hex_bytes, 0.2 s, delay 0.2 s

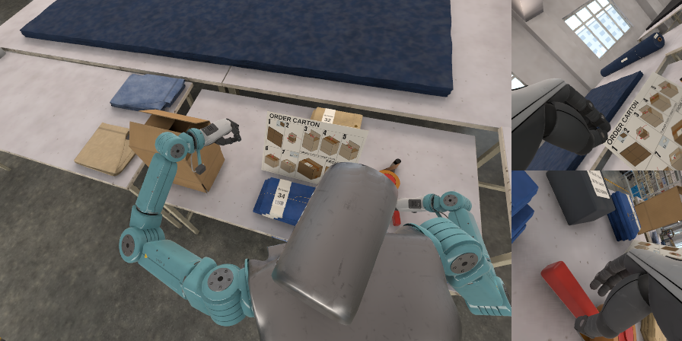R 476 1033 379, 4 94 34, -99 0 12, 44, tips 15 17 125, 21 76 125, 4 76 125. L -135 654 495, 36 88 30, -67 47 -57, 0, tips 13 -43 122, 23 -50 125, 4 -50 125. Base. Camera 1850, -9 87 49, 99 11 0

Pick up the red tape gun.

80F8068418008008008A3800800800800800800800800800800800800800800800FFF800800800800800800800800800800800800
